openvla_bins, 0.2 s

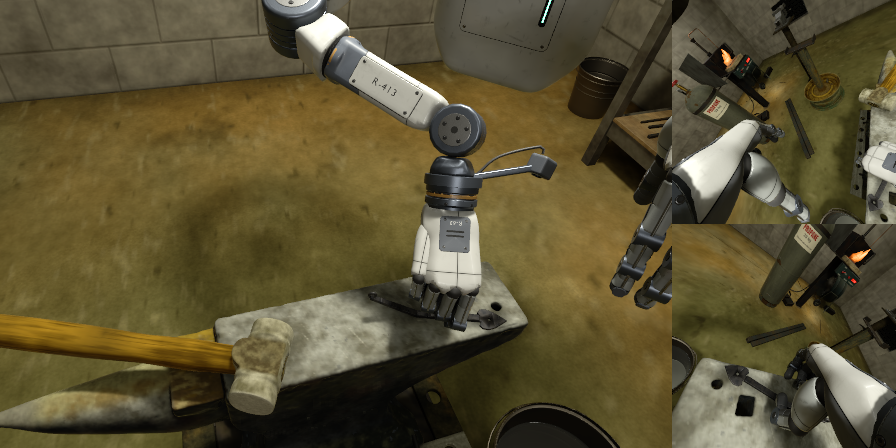R 139 106 621, -6 70 72, -5 71 -70, 11, tips 17 28 106, 18 65 107, 6 43 73, -10 40 66, -21 39 59. L 243 9 386, -6 70 71, 47 -61 64, 96, tips 15 12 123, 24 -105 124, 6 -106 125, -10 -41 66, -22 -39 60. Camera 539, 6 -70 -71

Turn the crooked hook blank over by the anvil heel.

128 129 128 128 128 128 35 128 128 128 128 127 128 128 128 128 128 128 128 128 129 128 128 128 128 128 128 128 255 128 128 128 128 128 128 128 128 128 128 128 128 128 128 128
